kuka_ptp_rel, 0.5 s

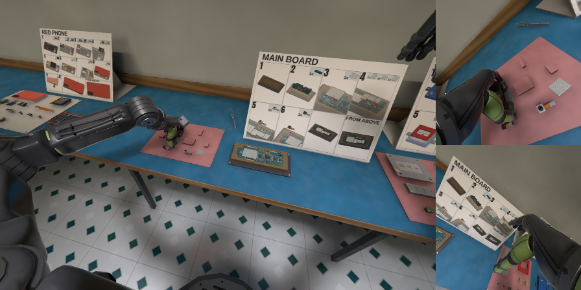R joints 113 43 -67 81 -102 101 -144, 533 -253 326, 0 0 -100, 100 0 0, 96, tips 15 -12 123, 21 106 124, 4 106 125, -13 107 122, -28 104 102. L joints 68 64 -69 110 55 -68 48, 519 299 0, 0 0 -100, -100 -1 0, 19, tips 16 -23 106, 17 -70 107, 6 -44 74, -10 -40 66, -22 -39 60. Torso joints 230. Base. Head 16 44. Camera 101 23 442, 69 20 -70, 27 -96 0

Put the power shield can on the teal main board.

R: PTP_REL {A1 -0.03, A2 -0.07, A3 -0.03, A4 -0.14, A5 -0.04, A6 -0.05, A7 -0.07}
L: PTP_REL {A1 -0.21, A2 -0.11, A3 -0.09, A4 -0.20, A5 -0.19, A6 0.24, A7 0.01}
L: GRIP(11.2)
L: SET_thumb({thumb_x 0.5, thumb_y -5.9, thumb_z -0.3})
L: SET_index({index_x 0.3, index_y 4.8, index_z 0.6})
